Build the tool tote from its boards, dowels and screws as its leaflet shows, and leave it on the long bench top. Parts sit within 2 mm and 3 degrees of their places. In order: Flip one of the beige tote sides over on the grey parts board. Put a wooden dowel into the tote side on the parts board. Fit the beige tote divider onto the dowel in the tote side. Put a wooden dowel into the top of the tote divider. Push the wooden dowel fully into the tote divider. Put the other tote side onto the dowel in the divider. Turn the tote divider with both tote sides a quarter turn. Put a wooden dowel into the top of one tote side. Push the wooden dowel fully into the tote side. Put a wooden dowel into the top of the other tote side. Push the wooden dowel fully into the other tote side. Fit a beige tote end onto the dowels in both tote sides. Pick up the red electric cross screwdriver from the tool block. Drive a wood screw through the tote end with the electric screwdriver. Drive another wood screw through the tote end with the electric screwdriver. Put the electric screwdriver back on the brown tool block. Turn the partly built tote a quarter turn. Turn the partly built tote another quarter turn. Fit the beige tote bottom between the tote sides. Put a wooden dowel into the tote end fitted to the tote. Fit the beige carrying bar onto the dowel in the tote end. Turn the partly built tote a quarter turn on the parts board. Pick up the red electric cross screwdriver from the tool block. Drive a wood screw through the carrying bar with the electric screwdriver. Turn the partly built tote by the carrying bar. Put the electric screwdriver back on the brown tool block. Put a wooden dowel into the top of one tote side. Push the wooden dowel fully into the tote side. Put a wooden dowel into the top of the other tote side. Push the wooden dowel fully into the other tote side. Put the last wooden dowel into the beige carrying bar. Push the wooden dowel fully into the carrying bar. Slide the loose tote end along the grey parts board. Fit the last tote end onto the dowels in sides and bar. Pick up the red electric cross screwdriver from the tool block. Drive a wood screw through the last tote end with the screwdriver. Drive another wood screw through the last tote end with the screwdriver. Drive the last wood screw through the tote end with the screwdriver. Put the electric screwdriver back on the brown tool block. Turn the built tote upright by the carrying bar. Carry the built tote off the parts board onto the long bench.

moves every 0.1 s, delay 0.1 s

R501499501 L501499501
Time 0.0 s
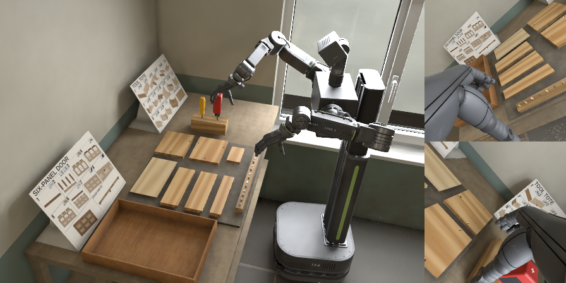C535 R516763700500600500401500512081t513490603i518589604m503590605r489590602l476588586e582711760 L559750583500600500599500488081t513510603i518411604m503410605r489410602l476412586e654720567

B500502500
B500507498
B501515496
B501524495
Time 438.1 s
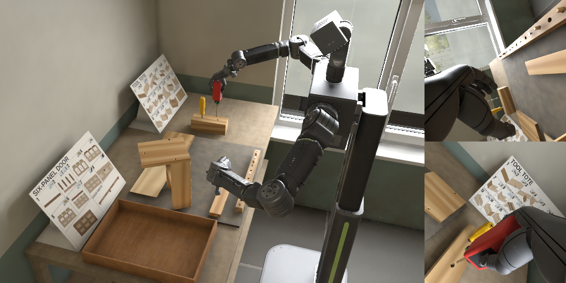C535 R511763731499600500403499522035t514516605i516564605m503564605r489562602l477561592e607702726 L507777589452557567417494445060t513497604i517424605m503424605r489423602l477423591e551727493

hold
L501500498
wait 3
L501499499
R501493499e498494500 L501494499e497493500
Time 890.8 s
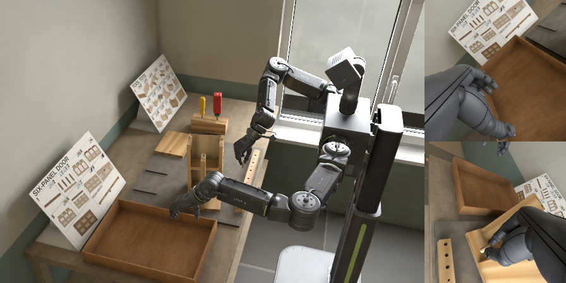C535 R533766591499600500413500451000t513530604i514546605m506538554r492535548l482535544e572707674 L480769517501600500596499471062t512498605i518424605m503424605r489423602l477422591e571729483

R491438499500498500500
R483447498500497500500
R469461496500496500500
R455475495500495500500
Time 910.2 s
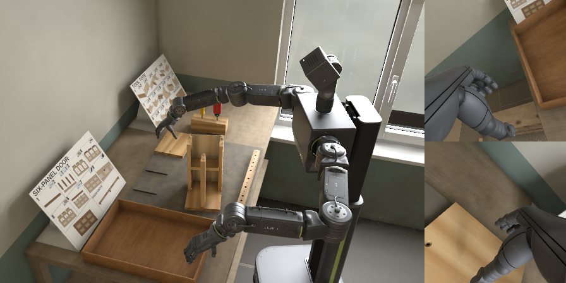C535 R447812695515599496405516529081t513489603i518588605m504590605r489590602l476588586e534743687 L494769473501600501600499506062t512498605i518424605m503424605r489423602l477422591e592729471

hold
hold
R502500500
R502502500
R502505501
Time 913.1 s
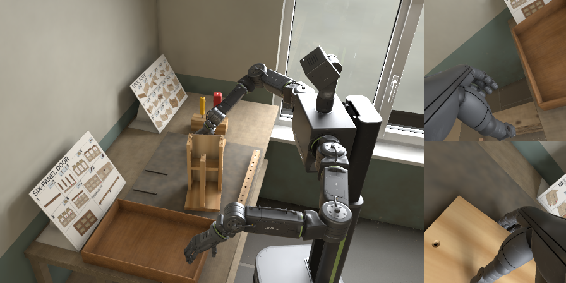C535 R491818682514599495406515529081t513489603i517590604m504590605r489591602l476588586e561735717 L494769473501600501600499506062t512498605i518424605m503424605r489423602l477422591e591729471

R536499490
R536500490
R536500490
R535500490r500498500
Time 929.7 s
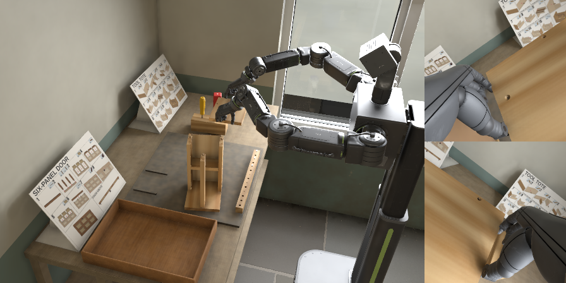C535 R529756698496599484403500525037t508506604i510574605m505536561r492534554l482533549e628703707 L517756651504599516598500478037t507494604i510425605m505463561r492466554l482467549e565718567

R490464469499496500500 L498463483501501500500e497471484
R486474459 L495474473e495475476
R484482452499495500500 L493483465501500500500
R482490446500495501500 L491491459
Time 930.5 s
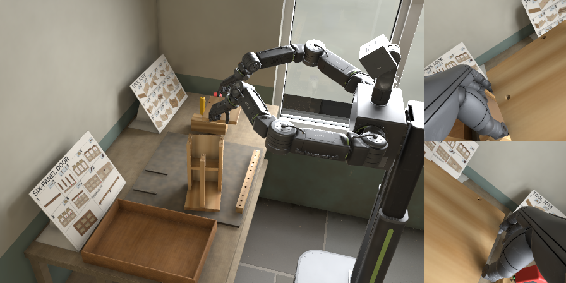C535 R519744674497599484402500520037t508506604i510575605m505536561r492534554l482533549e618697698 L509743628503599517599500483037t507493604i510425605m505463561r492466554l482467549e561707547

R480497440 L489498455e501501465
R480497440499494501500 L489497455500500500500e503499466
R481497441 L488498455501500500500
R481498441499494501500 L488498455501499500500
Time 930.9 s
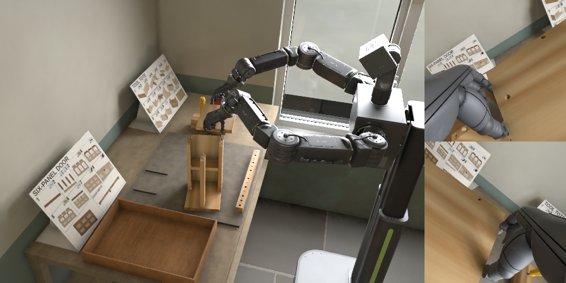C535 R511743657498599484401500517037t507506604i510575605m505536561r492534554l482533549e608695688 L504743610502599516599500487037t507493604i510425605m505463561r492466554l482467549e561707533

R481498441499494501500 L488497456
R481498441499494501500 L488497456500500500500
R482499442499494500500e476508450 L488498457500500500500
R483499444 L489500459500500500500
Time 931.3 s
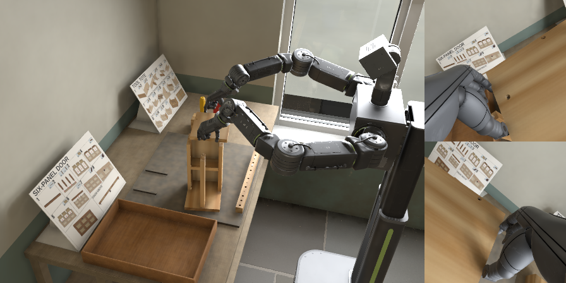C535 R504743640498599484401500513037t507506604i510575605m505536561r492534554l482533549e600697675 L498742593502599516600500490037t507493604i510425605m505463561r492466554l482467549e563708521

R485502449499495501500 L491502464501500500500
R488505456499495501500 L493505471501500500500
R492508464 L495507480
R496510474 L498509490
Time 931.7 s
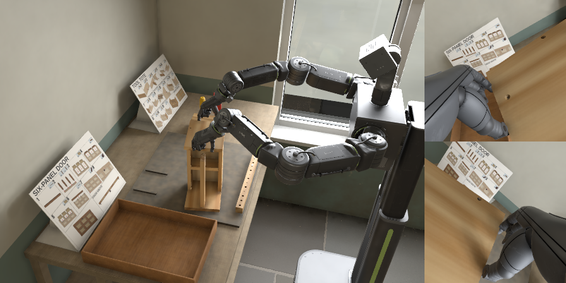C535 R498744626499599484401501510037t507506604i510575605m505536561r492534554l482533549e594700660 L493744579502599517600500493037t507493604i510425605m505463561r492466554l482467549e565709513

R499510482 L501510498
R502509488e496515490 L503508503
R503507491 L504506506e499502502
Le499499503
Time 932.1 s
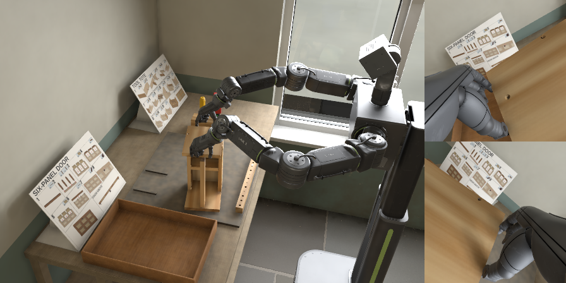C535 R496748623499599484401500510037t507506604i510575605m505536561r492534554l482533549e592704654 L492748575501599517600500494037t507493604i510425605m505463561r492466554l482467549e566711510

hold
hold
hold
hold
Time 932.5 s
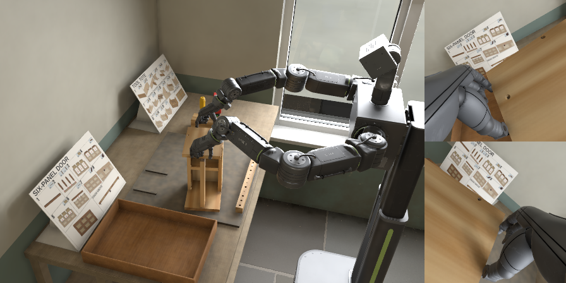C535 R496749623499599484400500510037t507506604i510575605m505536561r492534554l482533549e591705654 L492748575501599517600500494037t507493604i510425605m505463561r492466554l482467549e567711510

R504499492 L504499508
R504500493500497500500e499508494 L504500508
R505502493e498509495 L505502509
R505504493e498511496 L505503509
R505505493500498500500 L505505509501503500500
R505505493 L505505509
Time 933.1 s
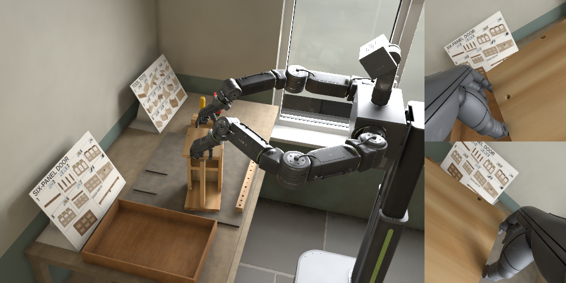C535 R496750623499599484400500510037t507506604i510575605m505536561r492534554l482533549e591707655 L492749575501599517600500494037t507493604i510425605m505463561r492466554l482467549e567711510

R505505493 L505505509
R505505493 L505505508
R504503493
R504502493 L504502508
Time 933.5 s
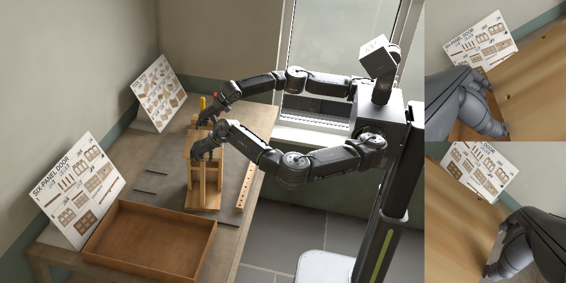C535 R496752623499599485401500510037t507506604i510575605m505536561r492534554l482533549e591708655 L492752575502599517600499494037t507493604i510425605m505463561r492466554l482467549e567712510

hold
hold
hold
R503501494 L504500506
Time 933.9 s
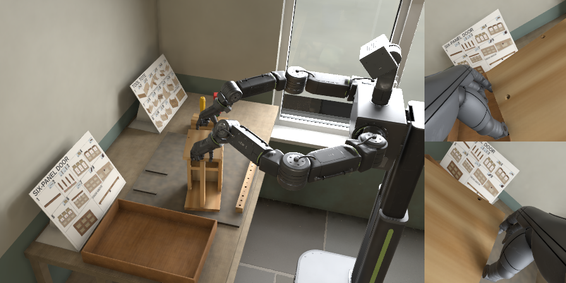C535 R497752623499599485401500510037t507506604i510575605m505536561r492534554l482533549e591709656 L492752575502599517600500493037t507493604i510425605m505463561r492466554l482467549e567713510

R503500497 L503499504
R504500501t505499501i503498501 L503499499t506501500i503502501
R504498506t505497501i503500501m500500501r500500501l500500501 L503498495501502500500t505503500i502501501m500500501r500500501l500500501
R504494509i503501500 L503494491t505504500i503499500m500500502
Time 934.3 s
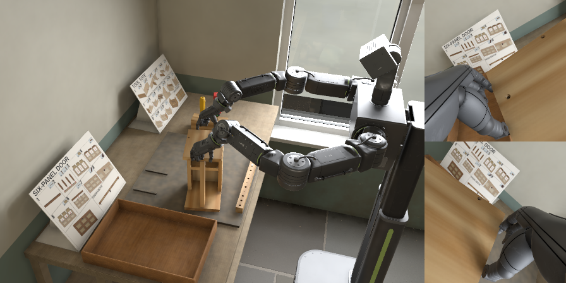C535 R497753623499599485400500509037t508506604i510575605m505536561r492534554l482533549e591709656 L492752575502598517600500493037t508494604i510425605m505463561r492466554l482467549e567713509

R504490510t503495500i502503500 L502490491t503505500i502497500r500500501
R504486506t502491500i501509500 L502485496t502510500i501491500
R503485499t501487499i500513499 L502485504t500513499i500487499
R501488489499500500500t500489499 L502488515
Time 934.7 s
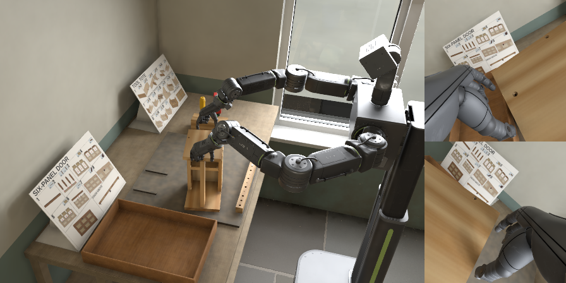C535 R497751625499599484400500508042t512502605i513577605m505536562r492534555l482533550e592708659 L492750573502598518600500491043t513498605i513423605m505463562r492466555l482467550e568712507

R500493482 L502493523
R500497478 L502498528499501500500
R500500478499501501500 L502500529t500501500
R501500482 L502501524
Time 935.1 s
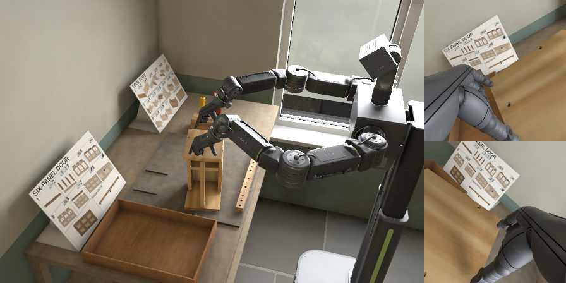C535 R497747620499599484400501508059t513490603i513587605m505536562r492534555l482533550e591707654 L493747579502598518600499491060t512510603i513413604m505463563r492466555l482467550e566711512

R502501488 L502500517
R503500494 L502500510
hold
R502499500
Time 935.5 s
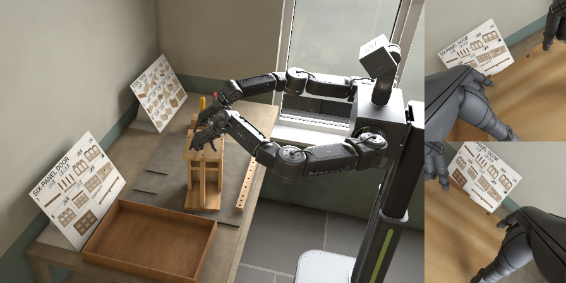C535 R496748615498599483400500509060t513490603i513587605m505536562r492534555l482533550e591707650 L493747585502598517600499490060t512511603i513413604m505463563r492466555l482467550e564711517

hold
hold
hold
hold
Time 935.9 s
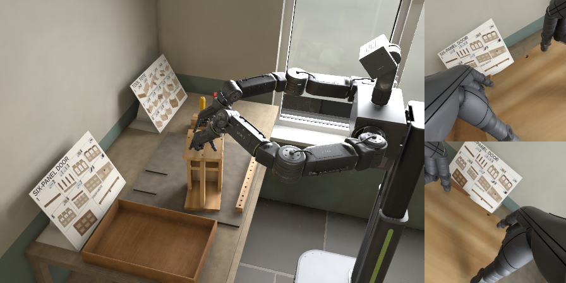C535 R496748615498599483400500509060t513490603i513587605m505536562r492534555l482533550e591707649 L493748585502598517600499491060t512511603i513413604m505463563r492466555l482467550e564711517

hold
R504500502 L502499501
R505500503 L502499502e500497502
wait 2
L502499502
